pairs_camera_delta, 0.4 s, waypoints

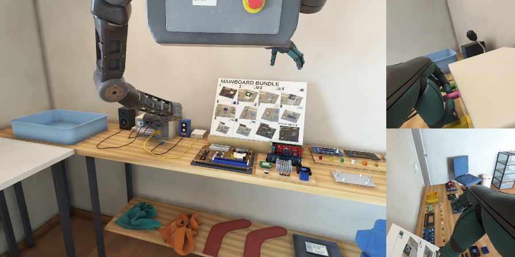R 374 -263 945, 42 65 64, 74 17 -65, 96, tips 15 -12 123, 21 106 124, 4 106 125, -13 107 122. L -229 -7 1242, -30 66 69, 87 48 -9, 3, tips 15 -33 106, 19 -58 109, 6 -45 63, -10 -43 56. Camera 1257, 2 -95 -30

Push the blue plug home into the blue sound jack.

R: position x=+0 y=+0 z=+1 rotation rx=+0.0 ry=+0.4 rz=+0.1 | L: position x=+2 y=-8 z=-9 grip=+10 thumb thumb_x=+2 thumb_y=+6 thumb_z=+0 index index_x=-2 index_y=-10 index_z=-1 middle middle_x=+0 middle_y=+1 middle_z=+9 ring ring_x=+0 ring_y=+3 ring_z=+9
